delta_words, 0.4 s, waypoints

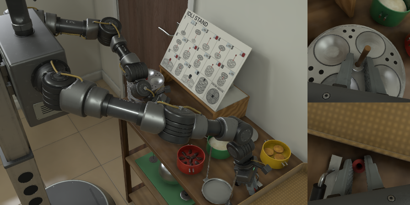R 369 1083 754, 34 92 -19, -49 0 -87, 21. L 97 1039 1083, 74 64 -21, -27 0 -96, 19. Base. Camera 1962, 0 65 76, 100 0 0

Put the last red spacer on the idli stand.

R left 11 up 73 away 15 ccw 2 close 21 L up 73 tipaway 0 close 19 B500500500
